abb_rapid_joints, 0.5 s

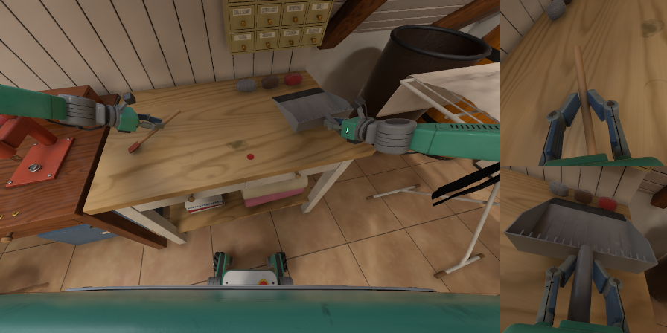R joints 89 62 64 115 4 31 89, 597 -294 90, 82 31 -48, 36 -93 0, 22. L joints 116 48 24 93 32 -19 60, 609 343 72, 50 -59 -63, -79 -62 -5, 14. Torso joints 265. Base. Head 0 55. Camera 116 1 497, 57 0 -82, 0 -100 0
T_ROB_R: MoveAbsJ [89.5,61.6,63.8,114.5,4.3,31.3,89.5], vmax, fine, tool0;
T_ROB_R: g_MoveTo 22.4;
T_ROB_L: MoveAbsJ [115.8,47.9,23.9,92.7,31.6,-18.5,59.8], vmax, fine, tool0;
T_ROB_L: g_MoveTo 13.7;
Set_torso [264.6];
Set_base [0.0,0.0,0.0];
Set_head [0.1,55.0];

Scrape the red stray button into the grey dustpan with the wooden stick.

T_ROB_R: MoveAbsJ [91.8,71.5,58.8,117.0,-2.6,5.5,81.6], vmax, fine, tool0;
T_ROB_R: g_MoveTo 0.1;
T_ROB_L: MoveAbsJ [98.3,56.1,55.1,103.7,32.7,14.7,58.3], vmax, fine, tool0;
T_ROB_L: g_MoveTo 1.0;
Set_base [-0.1,0.1,0.0];
